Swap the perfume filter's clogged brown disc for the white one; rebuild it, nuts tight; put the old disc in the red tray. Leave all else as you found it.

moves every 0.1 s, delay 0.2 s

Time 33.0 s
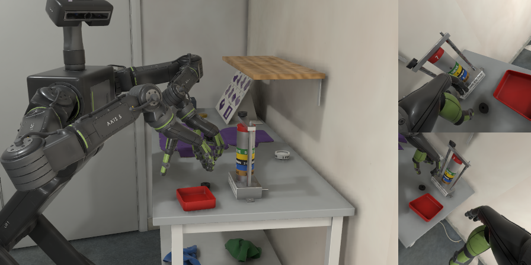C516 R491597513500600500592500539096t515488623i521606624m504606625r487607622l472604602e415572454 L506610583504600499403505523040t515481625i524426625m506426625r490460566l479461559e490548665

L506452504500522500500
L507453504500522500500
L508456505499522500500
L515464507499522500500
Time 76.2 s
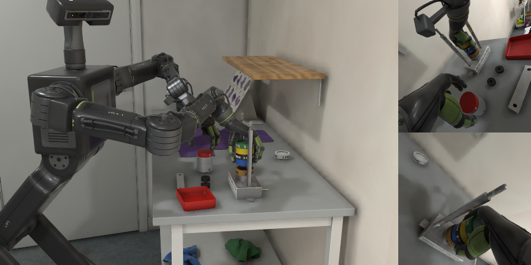C516 R537613579503599486599499510050t515513624i521577626m504578625r487571621l473573609e476574514 L502614621500600499410501543068t515495624i523412626m506412625r490460566l479461559e460552705

R479491497
R467495496
R459497494500499500500e495501484
R456498491500498501500
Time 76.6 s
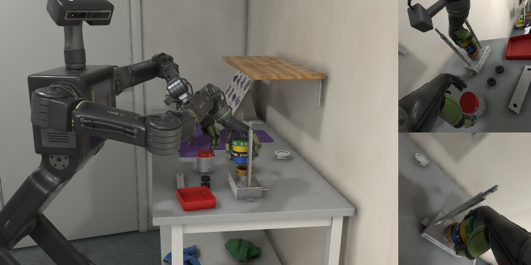C516 R532611579503599487599498510050t515513624i521577626m504578625r487571621l473573609e476574512 L502614621500600499410501543068t515495624i523412626m506412625r490460566l479461559e460552705

R464499483499494501500
R475500474499489500500
R489500462500483500500
R498501453500478501500
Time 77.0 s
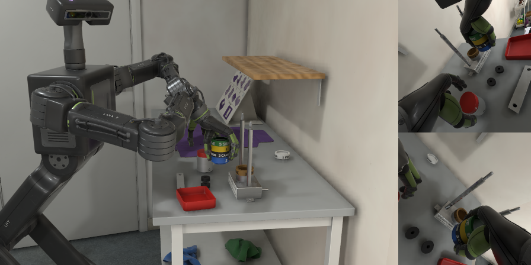C516 R516610575504599486599498515050t515513624i521577626m504578625r487571621l473573609e473575503 L502614621500600499410501543068t515495624i523412626m506412625r490460566l479461559e460552705

R503501449500476500500e461495445 L499498499501500500500
R505501450500475500500
R511501460500476500500
R520501470500477500500 L499499500
